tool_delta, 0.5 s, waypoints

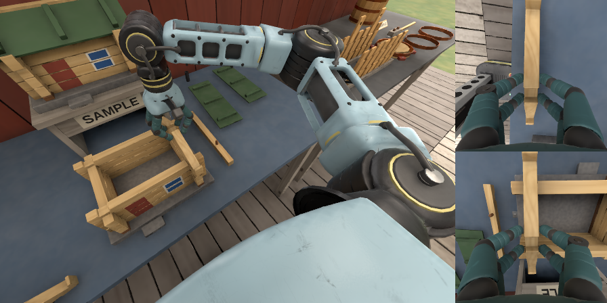R -146 356 329, -2 100 -1, -81 -2 -58, 24, tips 18 -20 130, 19 20 130, -19 20 131, -19 -19 131. L -462 475 -88, 0 100 0, -68 0 74, 20, tips 19 18 131, 19 -18 131, -19 -18 131, -19 18 131. Base. Camera 1337, 0 81 58, 100 0 0

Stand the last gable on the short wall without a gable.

R499498483500500500511t500494501i500505500m500505500r500493500 L498500480500500499480t500472485i500540473m500541472r500459472 B500500500
